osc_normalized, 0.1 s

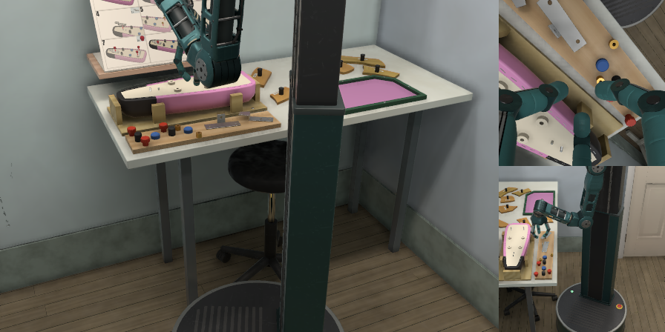R 188 -282 969, 0 0 -100, 76 65 0, 33, tips 0 -25 152, 21 12 153, -21 12 152. Base. Camera 8 1238 1549, 2 -87 -49, -100 -2 1

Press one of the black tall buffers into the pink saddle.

[0.031, 0.027, -0.043, 0.000, 0.001, 0.125, 0.55, 0.000, 0.000, 0.000, 0.000, 0.000, 0.000, 0.000, 0.000, 0.000, 0.000, 0.000, 0.000]
